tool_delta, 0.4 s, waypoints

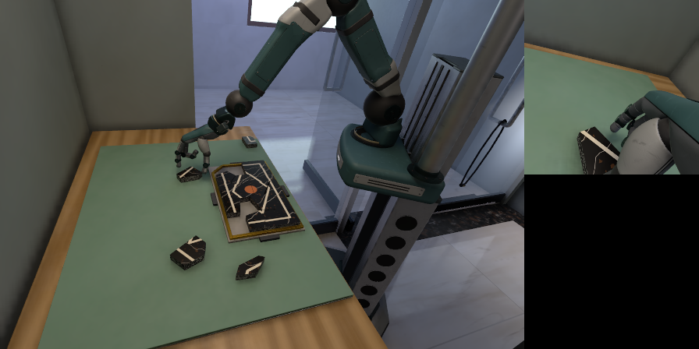R -164 466 697, -8 95 -30, -96 1 27, 46, tips 15 5 125, 15 88 126, 6 43 74. Base. Camera 515, 6 56 83, 99 -11 0

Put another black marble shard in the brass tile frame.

R497500501499500500500t500500500i500500500m500500499 B500500500
